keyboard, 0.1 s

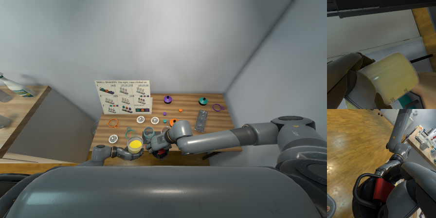R -23 619 130, 0 100 1, -98 0 -17, 92, tips 17 -13 121, 28 95 124, 6 95 125, -16 86 121. L -179 766 164, 54 54 65, -74 -6 67, 66, tips 16 -3 125, 28 -94 126, 6 -76 126, -16 -84 121. Base. Head 0 58. Camera 1656, 0 85 53, 100 0 0

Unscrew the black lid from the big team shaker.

R> d16 f10 e4 x15 L> r3 k2 j2 x15
